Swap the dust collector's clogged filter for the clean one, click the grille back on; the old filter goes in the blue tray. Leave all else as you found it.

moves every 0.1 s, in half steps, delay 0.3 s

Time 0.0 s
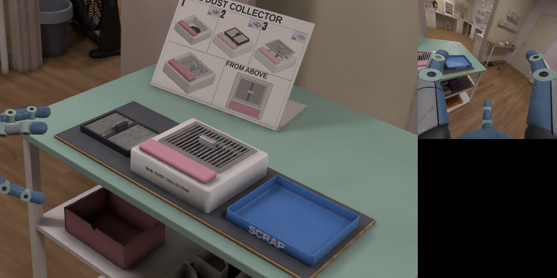C531 R446641471598508516515519403142t500418647i571541647m429541647e355573514

hold
B501499499
B502495496
B504489493
B507484489
B509479485
B511474482
B512470480
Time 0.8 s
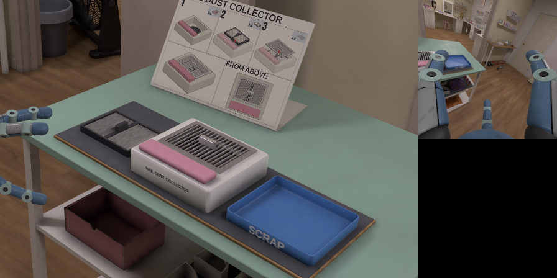C531 R448640469599508515513519403142t500418647i571541647m429541647e359573514

B513468478
B514466476
B515465475
B515464475
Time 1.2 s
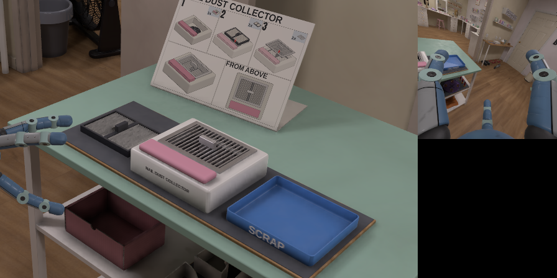C531 R458641462599508509508519402142t500418647i571541647m429541647e372573512

B515463475
B514465476
B514467477
B513470478
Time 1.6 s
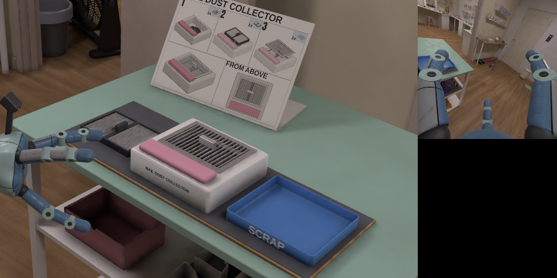C531 R470641453600508502500519402142t500418647i571541647m429541647e388573508

B511473481
B510477484
B508481487
B506486490
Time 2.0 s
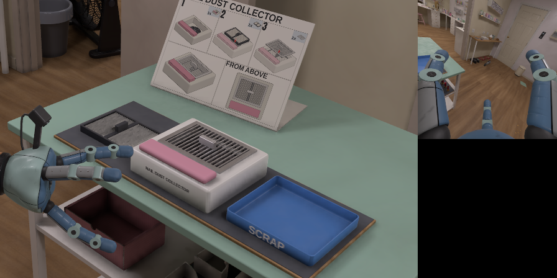C531 R481641443600508495493519402142t500418647i571541647m429541647e402573504

B504491493
hold
hold
hold
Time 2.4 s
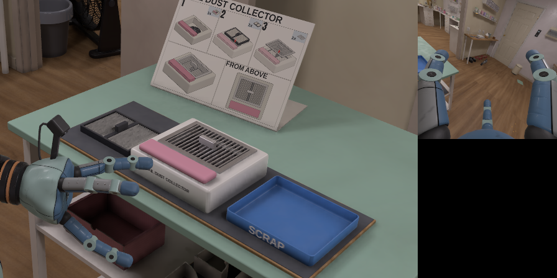C531 R486641437599508491490519402142t500418647i571541647m429541647e409573502

hold
hold
R503502513500496502500t500504500i496498500m504498500
R505506530499490506500t500512500i490494500m510494500
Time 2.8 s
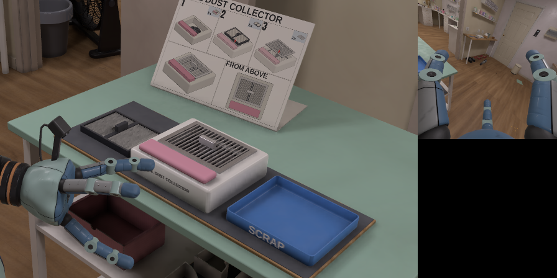C531 R486641437599508491490519402142t500418647i571541647m429541647e409573502

R509510554500484508500i490494500m510494500
R512514575499478510500t500510499i491495499m509495499
R514518590497472514500t500506500i491495500m509495500
R515518595494468515500t500505500i490495500m510495500
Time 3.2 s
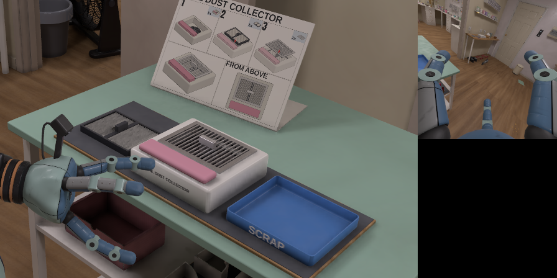C531 R486642441599511496494518402132t500426647i564537647m436537647e408572505

R515518595494464517500t500505500i490494500m510494500
R515518595492462516500t500506500i490494500m510494500
R518518593487458517500t500508500i490494500m510494500
R518516593485454519500t500508500i490494500m510494500
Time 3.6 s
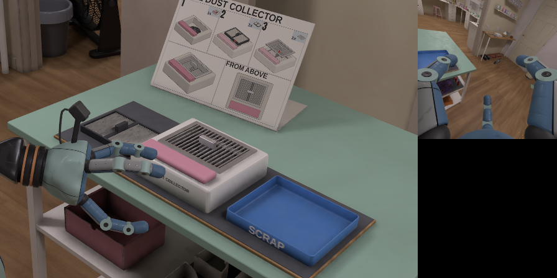C531 R490646462597521516513515402109t500435647i553531647m447531647e406572512

R518516593481450520500t500509500i490494500m510494500
R518516591477446519500t500509500i496498500m504498500
R518516593475444518500t500509500i496498500m504498500
R520516594473442518500t500510500
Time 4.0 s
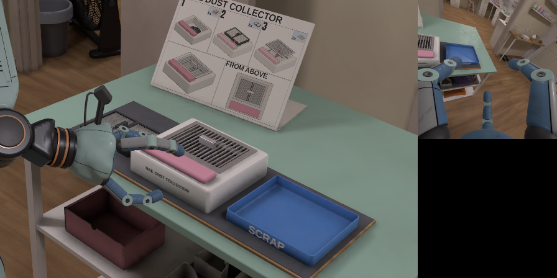C531 R493650483583536542541510409085t500444647i541524647m459524647e405572516

R520514594469440517500t500503500i493496499m507496499
R520514594466438514500t500514497i479488493m521488493
R519516596467438510500t500505499i494496499m506496499
R519516596465438508500t500502500i505503501m494503501
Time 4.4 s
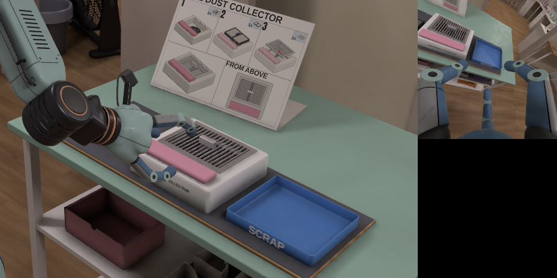C531 R496654504554557562575501433070t500455647i536521647m464521647e407573516

R521516598464438503500i512507503m488507503
R521516598465440501500
R518516599466442497500
R516516599468446494500
